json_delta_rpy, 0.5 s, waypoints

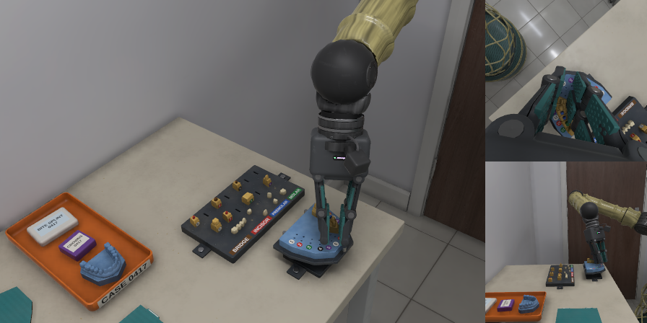R 597 -161 82, 4 37 -93, 99 -11 0, 15. Base. Camera 687 355 635, 6 -77 -63, -100 -3 -6

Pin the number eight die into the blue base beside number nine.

{"arm": {"position": {"x": 0.1, "y": 0.1, "z": -1.3}, "grip": 0.27}, "base": {"forward": -0.4, "left": 0.0, "turn_left": 0.0}}
